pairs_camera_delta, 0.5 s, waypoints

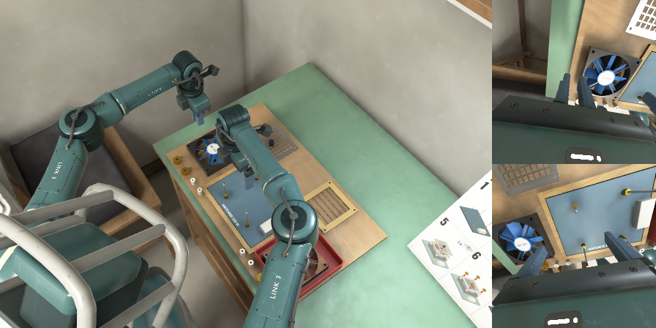R -25 15 1123, 2 56 83, 56 69 -47, 110. L -142 -134 1225, 3 55 84, 56 68 -47, 16. Base. Camera 1854, -3 -54 -84

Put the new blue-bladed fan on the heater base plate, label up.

R: position x=+1 y=+6 z=+9 rotation rx=+0.7 ry=+0.1 rz=-0.1 | L: position x=+1 y=+6 z=+9 rotation rx=+0.4 ry=+0.0 rz=+0.0 | base forward=+0 left=+0 turn_left=+0.0
